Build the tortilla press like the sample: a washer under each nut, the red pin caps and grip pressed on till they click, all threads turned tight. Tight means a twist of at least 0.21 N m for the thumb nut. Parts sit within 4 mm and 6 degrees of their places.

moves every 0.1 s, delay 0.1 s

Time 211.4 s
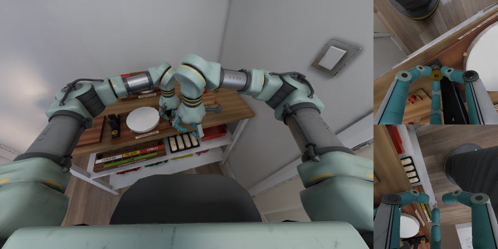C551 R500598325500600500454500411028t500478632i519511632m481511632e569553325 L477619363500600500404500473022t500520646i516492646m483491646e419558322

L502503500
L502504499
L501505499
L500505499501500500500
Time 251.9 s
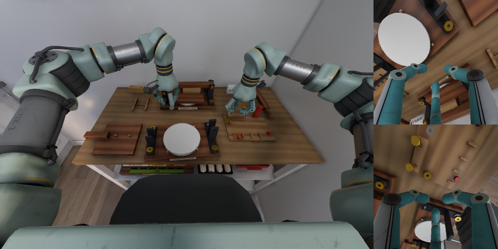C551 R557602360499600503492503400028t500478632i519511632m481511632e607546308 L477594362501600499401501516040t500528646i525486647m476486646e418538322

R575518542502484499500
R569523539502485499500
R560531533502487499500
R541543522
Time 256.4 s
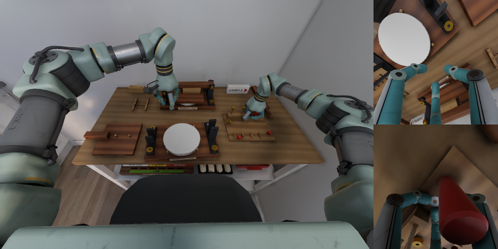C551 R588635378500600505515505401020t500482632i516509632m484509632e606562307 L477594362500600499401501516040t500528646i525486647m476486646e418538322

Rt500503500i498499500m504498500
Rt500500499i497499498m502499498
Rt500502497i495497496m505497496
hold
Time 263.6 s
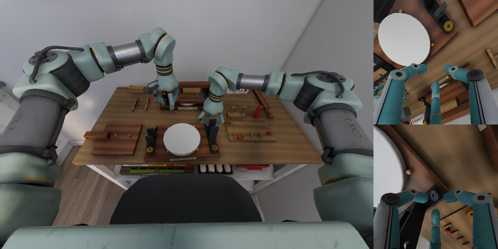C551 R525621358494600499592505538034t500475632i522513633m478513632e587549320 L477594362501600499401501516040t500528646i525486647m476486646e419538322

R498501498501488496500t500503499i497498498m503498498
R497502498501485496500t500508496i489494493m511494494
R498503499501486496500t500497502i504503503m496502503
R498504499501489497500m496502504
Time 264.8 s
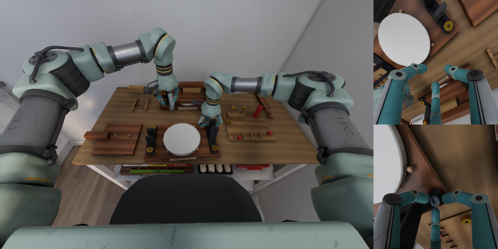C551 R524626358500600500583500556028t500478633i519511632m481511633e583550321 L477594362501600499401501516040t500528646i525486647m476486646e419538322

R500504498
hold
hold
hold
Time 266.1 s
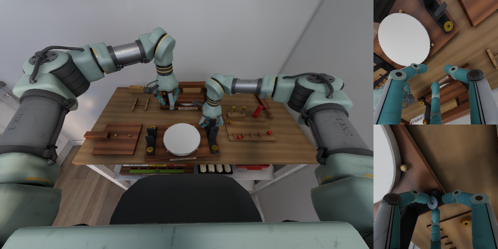C551 R526627359500600500583500556027t500478632i519511632m481511632e584551321 L477594362501600499401501516040t500528646i525486647m476486646e419538322

hold
Rt500500501
hold
Rm499501501
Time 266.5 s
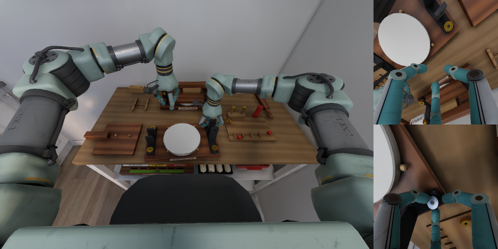C551 R526627359500600500583500556028t500478632i519511632m481511632e584551321 L477594362501600499401501516040t500528646i525486647m476486646e419538322

hold
R500499499
R500498499
R499497499
R499496499m499501501
R499495499
Rm500499500
R499496499
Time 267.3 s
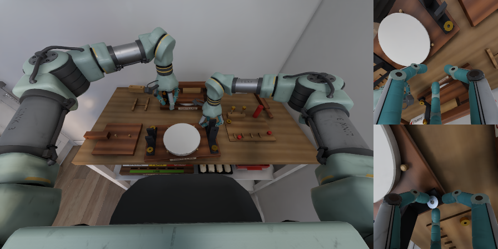C551 R526627359500600500583500556028t500478633i519511632m480512633e584550321 L477594362501600499401501516040t500528646i525486647m476486646e419538322

Rt500500499
Rm501500499
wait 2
R498496498 L486499493
R496493497500499499500t500499500i501501500m499501500 L472499486
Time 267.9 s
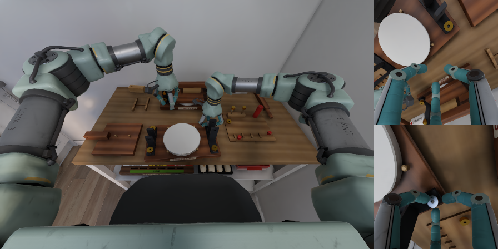C551 R526626359500600500583500556028t500478632i519511632m481511632e584550321 L477594362501600499401501516040t500528646i525486647m476486646e419538322

R495490496500496497500 L458499480
R494489496499491493500 L452498477
R495491497498485488500m499500500 L453498478
R495494498497480484500 L459499481
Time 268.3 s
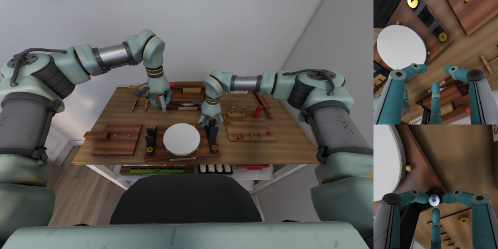C551 R525624358502600500581498558030t500477632i520512632m480512632e582548322 L467594358501600500401501516040t500528646i525486647m476486646e408538318

R496496499497477482500 L472499487
R497498499497475481500 L485499492
R497498499498475481500
R497498498498475481500
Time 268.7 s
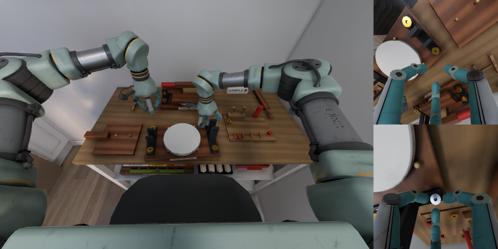C551 R524623358520598499565487575030t500477632i520512632m480512633e571542325 L456594353501600500401501516040t500528646i525486647m476486646e398538313

R497498498497475481500
R497498498497477482500
R498498498498483486500
hold
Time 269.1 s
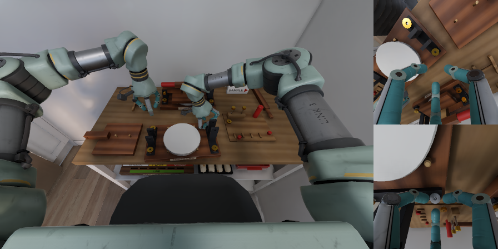C551 R524623358539592505539479590030t500477632i520512632m480512633e558538326 L456594353501600499401501516040t500528646i525486647m476486646e398538313

hold
hold
hold
hold
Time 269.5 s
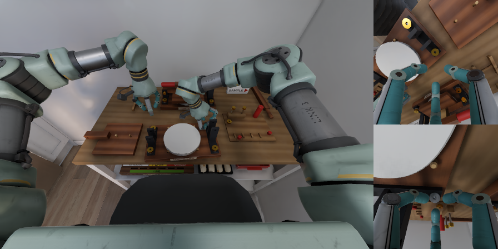C551 R523622358545589508529477593030t500477632i520512632m480512633e554537326 L456594353501600499401501516040t500528646i525486647m476486646e398538313

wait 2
R501500499t500501499i499499499m502499499
R502502498t500505498i494496497m507496496
R503504498t500502500i498498499m503498499
R504505498t500506498i493495496m508496496
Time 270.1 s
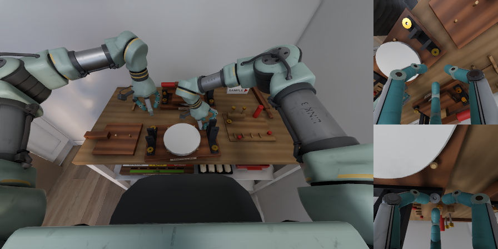C551 R524623358545589508529477593024t500480631i517510631m483510631e554537326 L456594353501600499401501516040t500528646i525486647m476486646e398538313

R504505499t500498501i502501502m497502502
R504505499t500498501
R504505499
R504505499
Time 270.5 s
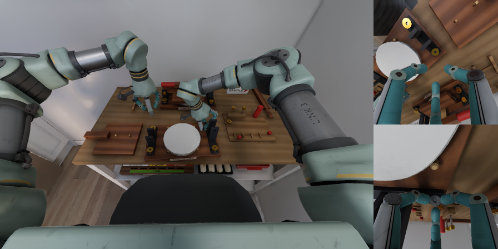C551 R525625358545589507529477593024t500479632i517510632m483510632e554538326 L456594353501600499401501516040t500528646i525486647m476486646e398538313

R504504499
hold
R501499499t500499501
hold
Ri501501501
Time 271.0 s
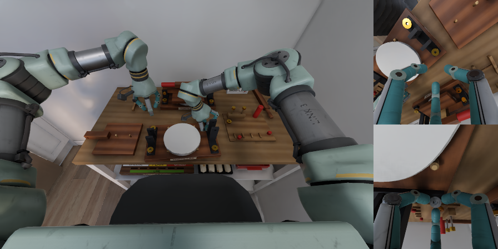C550 R525626358545589507529477593026t500479632i518511632m481511632e555539327 L456594353501600499401501516040t500528646i525486647m476486646e398538313

Rt500498502
Ri501500500
hold
Rt500504501i496497500m504498501
R500499498
Rt500504500i496498500m504498500
Rt500504500i495498500m505497500
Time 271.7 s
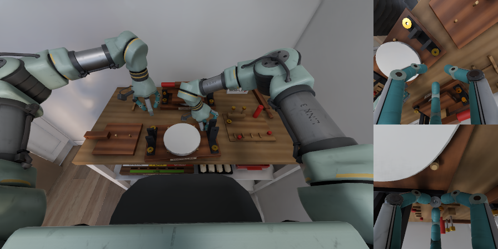C551 R525626358545589507529477593022t500481633i517509633m483510633e555539327 L456594353501600499401501516040t500528646i525486647m476486646e398538313

Rt500504500i495498500m501499500
Rt500504500i496497500
Rt500504500i500500499m500500499
R501499499t500504500
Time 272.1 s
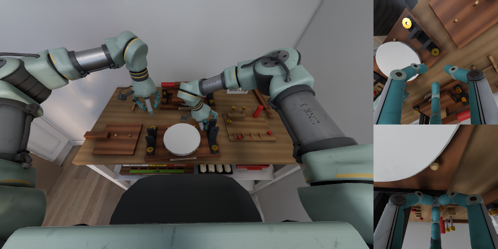C551 R525626358545589508529477593015t500486633i513508634m485509634e554539327 L456594353501600499401501516040t500528646i525486647m476486646e398538313

Rt500505500
R501498499t500505500
Rt500505500
R501499499t500501500m501499499
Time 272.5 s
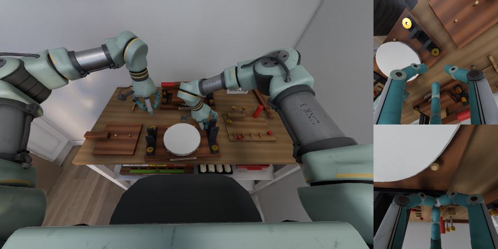C551 R525626358545589507529477593012t500492633i514508632m484509633e554539327 L456594353501600499401501516040t500528646i525486647m476486646e398538313

Rt500501498i497498498m504497497
Rt500502497i495497497m506496496
R501499499m505497497
Rt500504498
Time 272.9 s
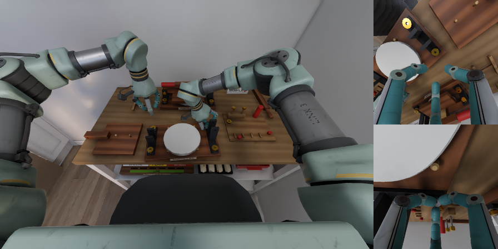C551 R525625358545589508529477593011t500492633i514508632m485509632e555539327 L456594353501600499401501516040t500528646i525486647m476486646e398538313

hold
hold
Rt500502498i496498498m503498498
Rt500500499i499499499m501499499
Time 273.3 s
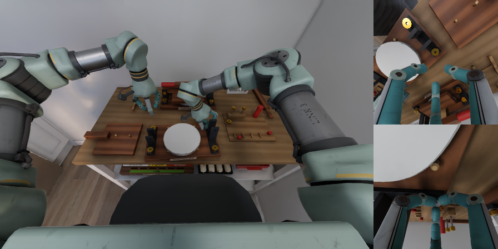C551 R525625358545589507529477593011t500492633i514508632m485509632e555539327 L456594353501600499401501516040t500528646i525486647m476486646e398538313

Rt500499500i501500500m499500500
Rt500497500i502501500m498501500
Rt500496500i504502500m497502500
Rt500494500i505503500m496503500
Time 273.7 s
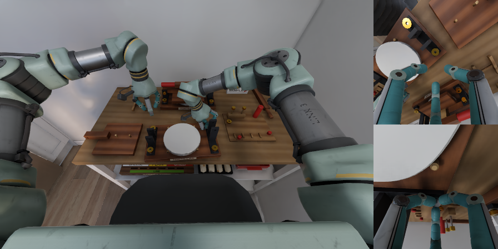C551 R525625358545589508529477593013t500491632i514508632m484509632e554539327 L456594353501600499401501516040t500528646i525486647m476486646e398538313

Rt500489500i505503500m495503500
Ri502502500m498501500
Rm500499500
Rm501499500
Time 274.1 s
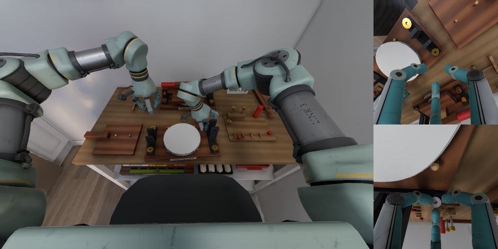C551 R525625358545589507529477593027t500481633i519511632m480512632e554539327 L456594353501600499401501516040t500528646i525486647m476486646e398538313

Rt500499500
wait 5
R501498499
hold
hold
hold
R502499499500502504500
R502499499500505508500
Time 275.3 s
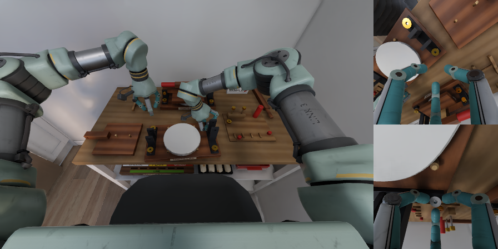C551 R525625358545589507529477593028t500478632i519511632m481511632e555539327 L456594353501600499401501516040t500528646i525486647m476486646e398538313

R502499498499507511500
R502499498499508512500
R502499498499508512500
R502499499499508512500
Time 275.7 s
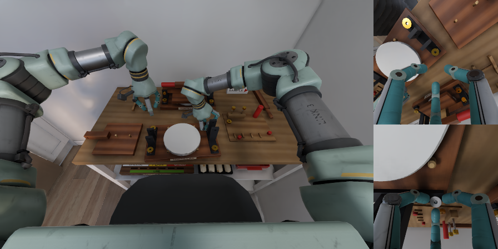C551 R525625358537593504537481591028t500478632i519511632m481511632e560540326 L456594353501600499401501516040t500528646i525486647m476486646e398538313

R501499499499506509500
R499499499500504507500
R498499499
R497499499
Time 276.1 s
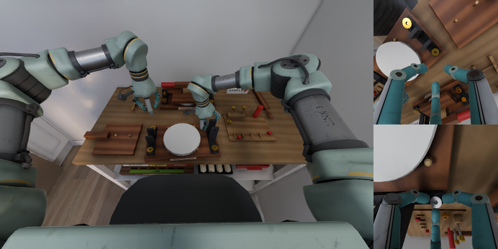C551 R525626358527596501545486588028t500478632i519511632m481511632e566541326 L456594353501600499401501516040t500528646i525486647m476486646e398538313

R497499499
R497499499
hold
Rm501500500
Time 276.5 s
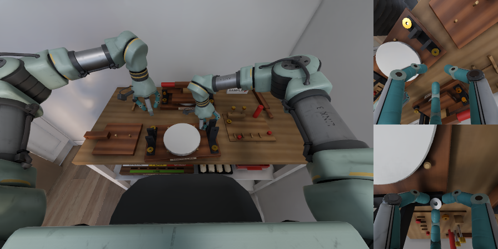C551 R524626358526597501546487588028t500478632i519511632m480511633e566542326 L456594353501600499401501516040t500528646i525486647m476486646e398538313

R499499498
hold
Rm502499500
hold
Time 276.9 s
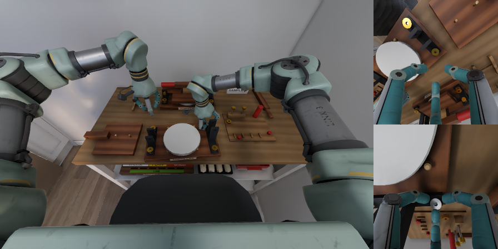C551 R523626358526597501546487588029t500478632i519511632m480512633e566542326 L456594353501600499401501516040t500528646i525486647m476486646e398538313

R500499499m503498499
hold
Rt500495500i504502500m499500499
Rt500494500i505503500m497502499
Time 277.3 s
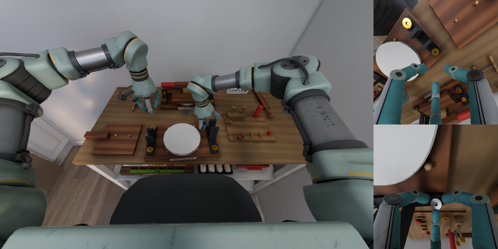C551 R523626358526597501546487588029t500478632i519511632m480512633e566542326 L456594353501600499401501516040t500528646i525486647m476486646e398538313

Rm496502499
Rm497502499
Rm498501500
hold
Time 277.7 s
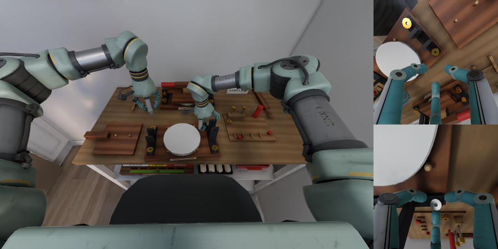C551 R523626358526597501546487588039t500472632i524514632m476514632e566542326 L456594353501600499401501516040t500528646i525486647m476486646e398538313

hold
R502498500500501501500
R503497501500503501500
R503497500500508503500
R502497499500514505500
R501498498501518507500
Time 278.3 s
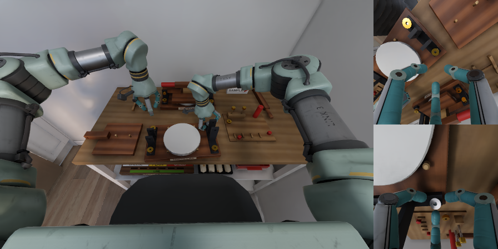C551 R523625358525597501548487587040t500472632i524514632m476514632e567542326 L456594353501600499401501516040t500528646i525486647m476486646e398538313

R501498498501520508500
R500498498501521508500
R500498497501521508500
R499499497501521508500
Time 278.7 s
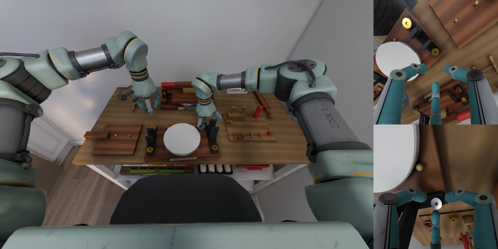C551 R523625358517599497565491575040t500472632i524514632m476514632e571544325 L456594353501600499401501516040t500528646i525486647m476486646e398538313

R499500496502521508500
R499500496502521508500
R499501496501520508500
R499500497501515506500
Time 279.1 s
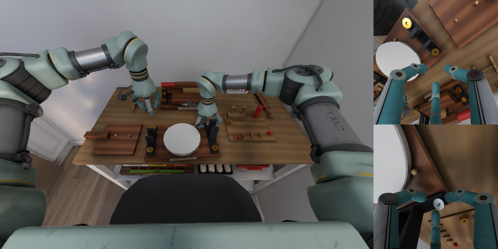C551 R523625357508600496581496558040t500472632i524514632m476514632e576547324 L456594353501600499401501516040t500528646i525486647m476486646e398538313

hold
hold
hold
hold
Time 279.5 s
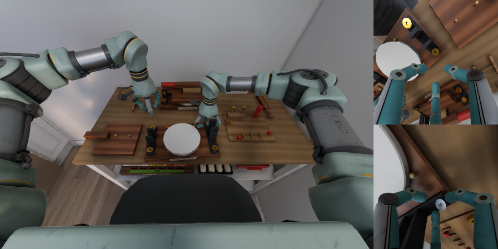C551 R522626357502600496588500547040t500472632i524514632m476514632e579549323 L456594353501600499401501516040t500528646i525486647m476486646e398538313

hold
R501500499
R501502499t500505500i497498500m503498500
Rt500506500i496497500m504498500
hold
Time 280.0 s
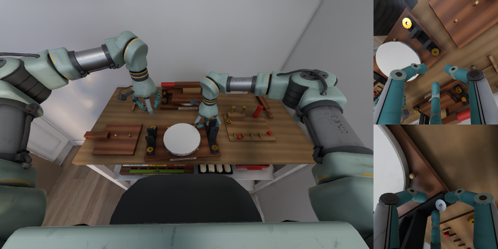C551 R522626357502600496588500547036t500474632i523513632m477513632e580549323 L456594353501600499401501516040t500528646i525486647m476486646e398538313

Rt500503500i496498500m504498500
Rt500502500i496498500m504498500
Rt500502500m504498500
Rt500498500i499500500m501500500
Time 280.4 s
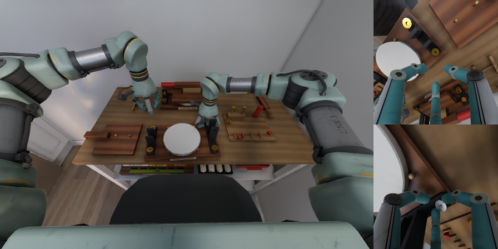C551 R522627357502600496588500547027t500479632i518511633m481511633e579549323 L456594353501600499401501516040t500528646i525486647m476486646e398538313

Rt500500499i498499498m503499498
Rt500503498i495497497m504497497
Rt500503500i499499500m501499500
Rt500501500i499499500m501499500
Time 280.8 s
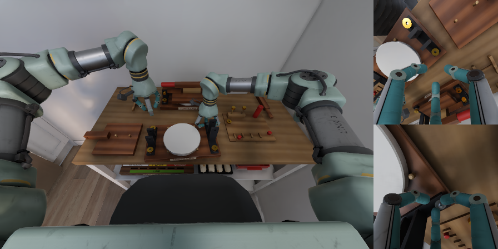C551 R522627357502600496588500547022t500480631i515509631m483509631e579549323 L456594353501600499401501516040t500528646i525486647m476486646e398538313

Rt500501500i498499500m503499499
Ri498499499
Rt500502499i497498499m505498498
Rt500500501i503502502m500501501
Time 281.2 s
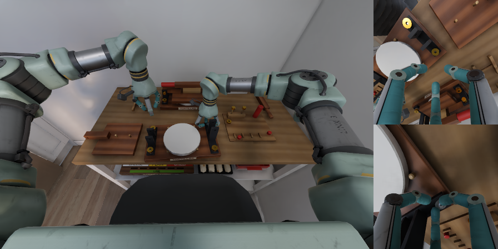C551 R522627357502600496588500547019t500481631i514508631m484509632e579549323 L456594353501600499401501516040t500528646i525486647m476486646e398538313

Ri503502502
Rm499502502
Rm500501501
hold
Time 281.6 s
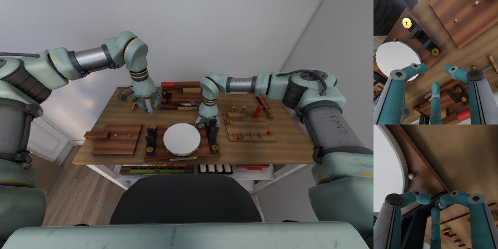C551 R522627357502600496588500547022t500481632i516509632m483510633e579549323 L456594353501600499401501516040t500528646i525486647m476486646e398538313

hold
hold
Rt500493500i506504500m494504499
Rm493505499
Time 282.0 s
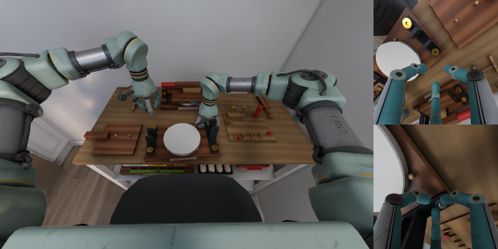C551 R522627357502600496588500547022t500481632i516510632m483510633e579549323 L456594353501600499401501516040t500528646i525486647m476486646e398538313

Rm494503499
Ri503501500m498501500
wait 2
R500498498
R500496498
hold
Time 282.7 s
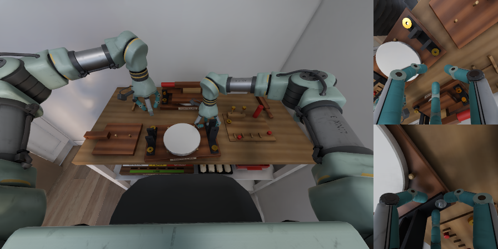C551 R522627357502600496588500547036t500474632i522513633m477513632e579549323 L456594353501600499401501516040t500528646i525486647m476486646e398538313

hold
hold
hold
R500489501
R500478502
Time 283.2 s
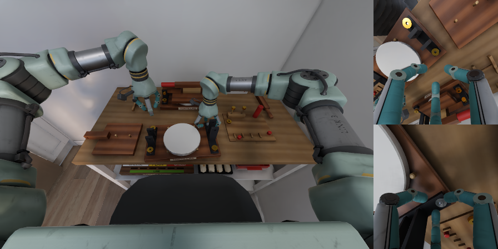C551 R522626356502600496588500547036t500474632i523513633m477513632e580549323 L456594353501600499401501516040t500528646i525486647m476486646e398538313

R500461503
R500448501
R500437500
R500433499
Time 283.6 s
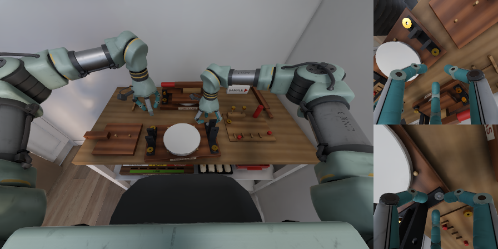C551 R522617357502600496588500547036t500474632i523513633m477513632e580543322 L456594353501600499401501516040t500528646i525486647m476486646e398538313

R500440499
R500452499
R500470499
hold
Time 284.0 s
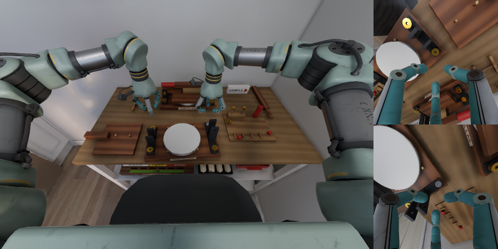C551 R522598358502600496588500547036t500474632i523513633m477513632e580531321 L456594353501600499401501516040t500528646i525486647m476486646e398538313

hold
hold
hold
hold
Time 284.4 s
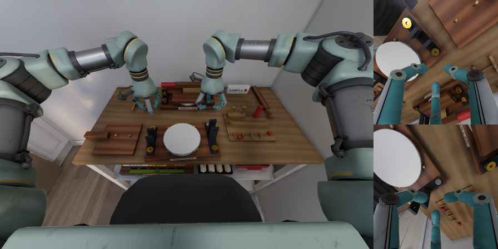C551 R522595358502600496588500547036t500474632i523513633m477513632e579529320 L456594353501600499401501516040t500528646i525486647m476486646e398538313

Rt500493506i506503506m494503506
Rt500476514i521512514m480511514
Rt500463515i533519515m467519515
Rt500455509i538522509m462522509
Rt500468501i529517501m471517501
